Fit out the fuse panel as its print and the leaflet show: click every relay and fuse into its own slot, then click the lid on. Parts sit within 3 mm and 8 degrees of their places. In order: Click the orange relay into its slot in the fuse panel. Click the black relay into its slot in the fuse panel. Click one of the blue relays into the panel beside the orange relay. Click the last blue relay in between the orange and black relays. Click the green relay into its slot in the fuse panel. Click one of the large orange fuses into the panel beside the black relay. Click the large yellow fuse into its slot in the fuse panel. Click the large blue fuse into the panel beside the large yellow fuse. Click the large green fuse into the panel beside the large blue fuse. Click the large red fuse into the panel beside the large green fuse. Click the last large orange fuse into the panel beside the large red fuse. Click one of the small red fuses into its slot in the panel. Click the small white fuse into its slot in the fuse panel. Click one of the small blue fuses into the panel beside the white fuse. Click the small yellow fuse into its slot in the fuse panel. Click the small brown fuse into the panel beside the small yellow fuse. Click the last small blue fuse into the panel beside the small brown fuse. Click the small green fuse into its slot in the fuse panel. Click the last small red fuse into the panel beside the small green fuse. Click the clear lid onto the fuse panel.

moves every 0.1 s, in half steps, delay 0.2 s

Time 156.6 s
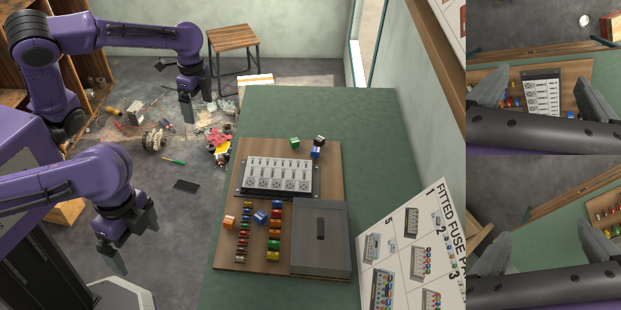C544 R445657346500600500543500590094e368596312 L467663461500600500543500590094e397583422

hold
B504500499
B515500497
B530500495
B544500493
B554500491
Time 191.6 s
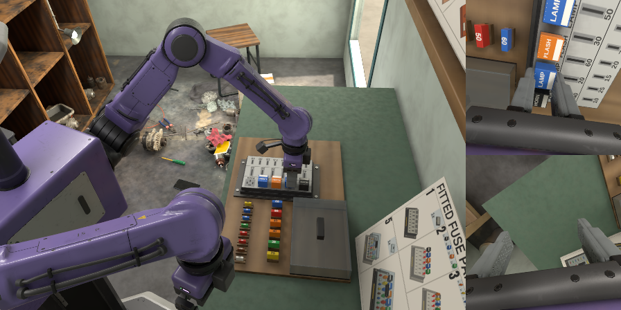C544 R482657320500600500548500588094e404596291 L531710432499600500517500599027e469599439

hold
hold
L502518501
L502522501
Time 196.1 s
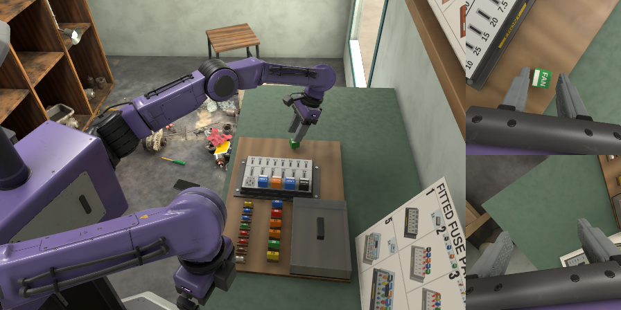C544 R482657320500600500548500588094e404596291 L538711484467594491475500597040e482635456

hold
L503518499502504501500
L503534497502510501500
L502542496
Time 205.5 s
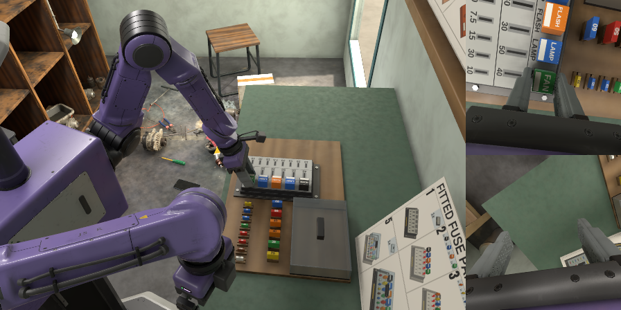C544 R482657320500600500548500588094e404596291 L501712438534594495483500401034e454585417

L500476500e482492477
L502454496e464490448
L509442478e454494420
L518446453500500504500e454502409
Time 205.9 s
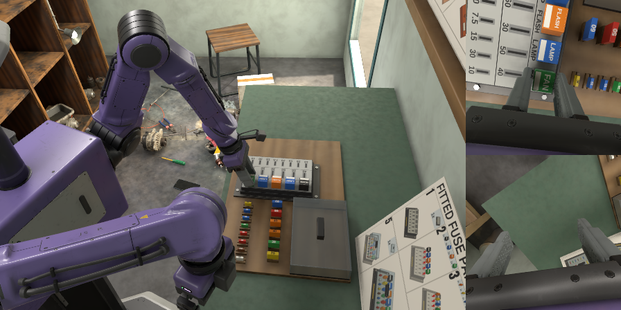C544 R483657320500600500548500588094e404596291 L501710438534594494483500401034e453585416

L534464421502500510500e467516403
L546484398503498514500e482528403
L555500382502498516500e497532420
L554512377502498516500e508530445
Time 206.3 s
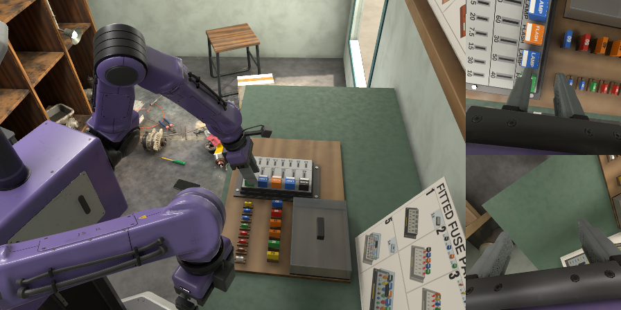C544 R482657320500600500548500588094e404596291 L504702429531595495483500401034e445585402

L551530385502498516500e526532465
L542548401501498513500e544534479
L532564431500498511500e556536491
L520572458499498508500e559536499
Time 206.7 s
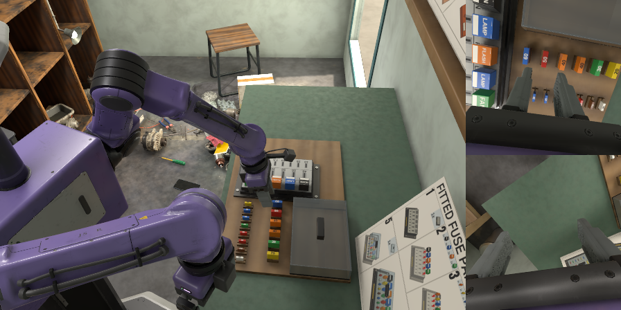C544 R482657320500600500548500588094e404596291 L513705409522598497484501401034e446590390

L510566481e552530505
L503554493
L500532500
L497516501
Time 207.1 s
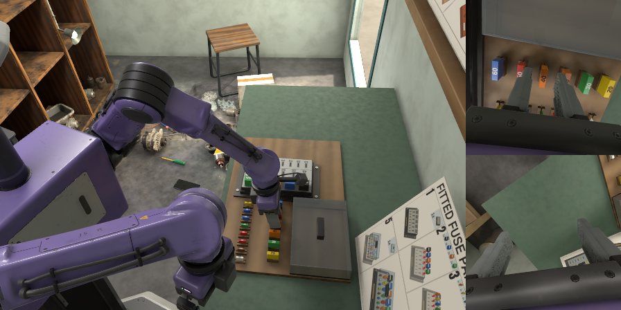C544 R483657320500600500548500588094e404596291 L517716402517599497485500401034e455597388

hold
hold
L500500500
hold
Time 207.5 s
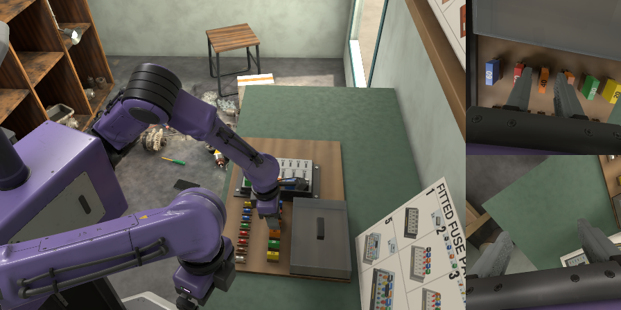C544 R482657320500600500548500588094e404596291 L517719402517598497485500401034e458598389

L500500500500500500466
hold
hold
hold
hold
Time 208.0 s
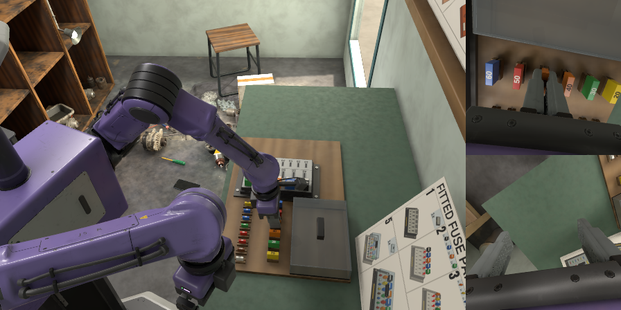C544 R482657320500600500548500588094e404596291 L517719402517598497485500401008e459598389

L500498500
L500486500
L500464500
L501446503502510501500
L504438506502526501500
L509442515500540500500
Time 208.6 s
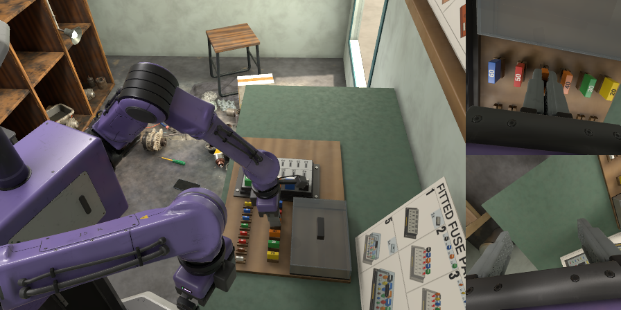C544 R482657320500600500548500588094e404596291 L517716402517598497485500401008e457597389

L514452523500546500500
L521460533500548500500
L524468541500550500500
L527476544500550500500
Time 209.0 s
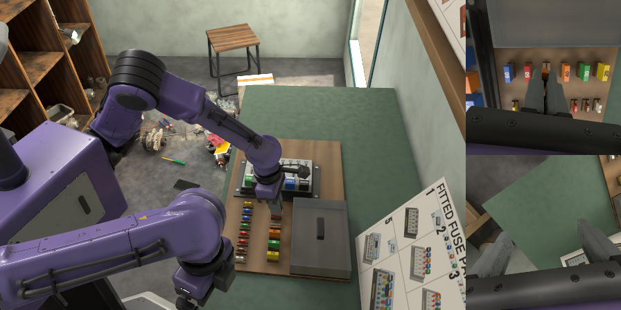C544 R482657320500600500548500588094e404596291 L518706405516598494464500407008e453592393

L530482547500550500500
L530486547500548500500
L531490550500548500500
L531494550500548500500
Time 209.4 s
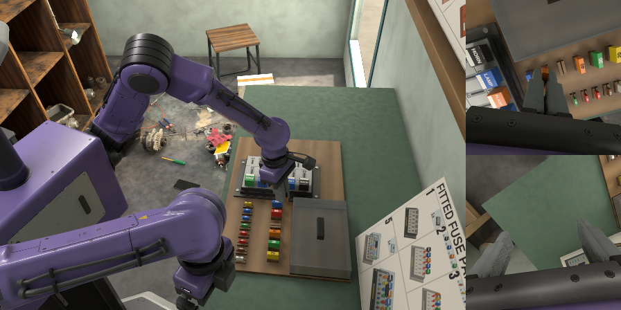C544 R482657320500600500548500588094e404596291 L523702412514598489438500421008e456590402

L531496550500548500500
L531498550500548500500
L529500549500550500500
L529500549500550500500
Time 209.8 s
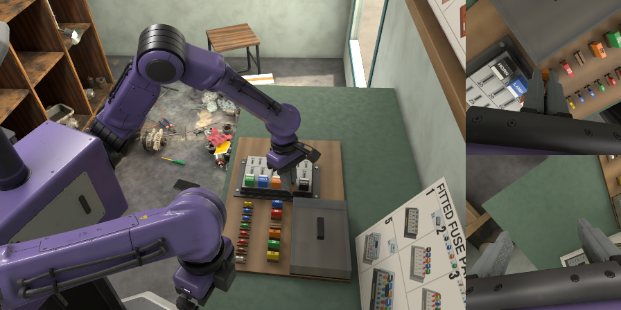C544 R482657320500600500548500588094e404596291 L528701420510598486418500442008e461591412

L529500549501550498500
L531500550501548498500
L531500550500548500500
L531500550500548500500
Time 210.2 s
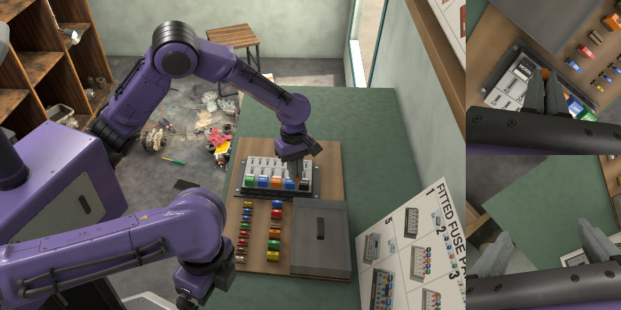C544 R482657320500600500548500588094e404596291 L533701429506598483405500468008e466594421

L531504550500550500500
L528512547500548500500
L525522539500546500500
L517534527500536500500
